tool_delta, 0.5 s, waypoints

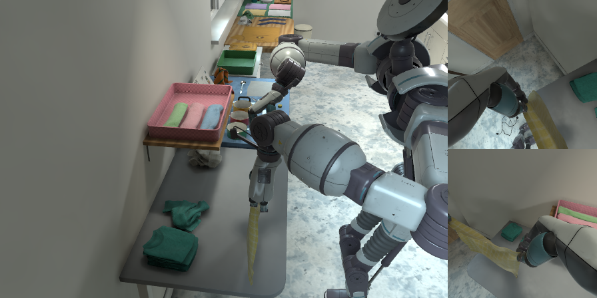R 139 743 1194, 8 90 -44, -100 7 -3, 0, tips 21 49 154, 30 65 156, 6 60 154. L 94 752 859, 5 87 49, 10 -49 86, 0, tips 21 -51 153, 30 -67 155, 6 -62 154. Base. Camera 1892, -1 56 83, 100 1 0

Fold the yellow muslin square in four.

R507481502506501502500t501508497i499491497m501499500 L480498497500500500500t502478492i499516494m500506497 B500500500
